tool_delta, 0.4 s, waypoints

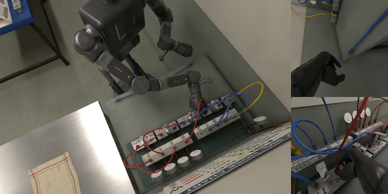R 288 1008 309, 62 73 -29, -43 0 -90, 1, tips 16 36 124, 16 59 125, 7 45 63, -10 44 56, -22 42 51. L 219 1005 725, 44 70 56, -78 0 62, 13, tips 15 -27 124, 15 -67 125, 6 -43 74, -10 -40 66, -21 -39 60. Base. Camera 1076, -6 93 37, 100 7 0

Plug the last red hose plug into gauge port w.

R495499506500500500499t502528487i505473487m500500500r500500500l500500500 L500500500500500500499t500500500i499500500m500500500r500500500l500500500 B500500500
